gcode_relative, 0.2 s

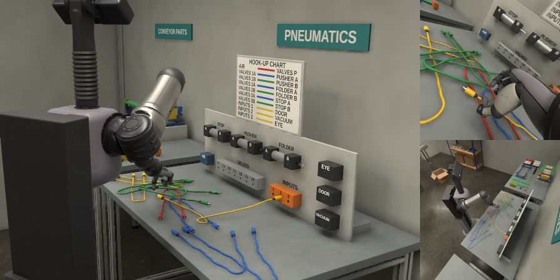R 467 52 907, 23 24 -94, 93 -32 15, 16, tips 14 20 90, 14 59 92, 5 36 62, -8 34 55. Base. Camera -932 -947 1488, 85 48 -23, 50 -87 1

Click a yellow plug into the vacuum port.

G91 G1 X-0.1 Y0.2 Z-6.8 A0.3 B0.0 C1.1 S15.6
